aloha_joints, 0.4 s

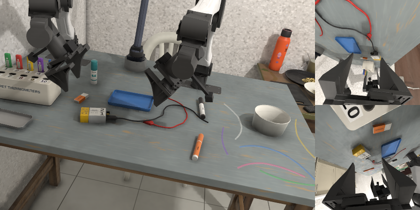R joints 20 39 56 80 55 -64, 449 -91 109, -13 56 -82, -98 3 17, 75. L joints 5 31 68 89 55 -100, 435 205 114, -16 -56 -81, 97 -23 -4, 75. Camera 1227 308 550, -86 -13 -50, -21 97 12
[0.087, 0.540, 1.194, 1.546, 0.961, -1.745, 1.00, 0.345, 0.688, 0.974, 1.399, 0.962, -1.120, 1.00]

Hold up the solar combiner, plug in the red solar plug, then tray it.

[0.087, 0.540, 1.193, 1.555, 0.957, -1.762, 1.00, 0.357, 0.823, 0.923, 1.373, 0.914, -1.479, 1.00]
